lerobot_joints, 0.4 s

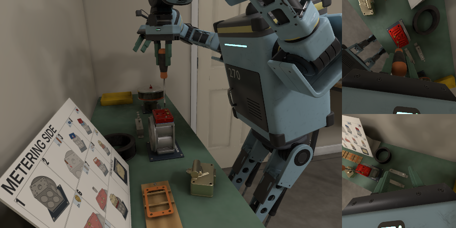R joints 128 72 -84 120 -84 71 20, 471 -278 1213, 54 34 -77, 54 -84 0, 50. L joints 151 10 -113 95 -47 76 118, 407 2 1183, 1 -1 -100, 73 -68 1, 29. Torso joints 477. Base. Camera 535 779 1276, -18 -92 -35, -98 20 -3
{"right_j1.pos": 127.7, "right_j2.pos": 71.9, "right_j3.pos": -84.3, "right_j4.pos": 120.5, "right_j5.pos": -84.2, "right_j6.pos": 70.5, "right_j7.pos": 19.7, "right_grip.pos": 45, "left_j1.pos": 151.0, "left_j2.pos": 10.1, "left_j3.pos": -113.0, "left_j4.pos": 94.8, "left_j5.pos": -47.0, "left_j6.pos": 76.3, "left_j7.pos": 117.7, "left_grip.pos": 26, "t1.pos": 476.6, "forward.pos": 0.0, "left.pos": 0.0, "turn_left.pos": 0.0}

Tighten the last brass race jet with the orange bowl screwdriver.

{"right_j1.pos": 127.7, "right_j2.pos": 71.9, "right_j3.pos": -84.3, "right_j4.pos": 120.5, "right_j5.pos": -84.2, "right_j6.pos": 70.5, "right_j7.pos": 19.6, "right_grip.pos": 45, "left_j1.pos": 151.1, "left_j2.pos": 9.7, "left_j3.pos": -113.8, "left_j4.pos": 95.0, "left_j5.pos": -46.5, "left_j6.pos": 75.9, "left_j7.pos": 120.4, "left_grip.pos": 10, "t1.pos": 476.6, "forward.pos": 0.1, "left.pos": 0.0, "turn_left.pos": 0.0}
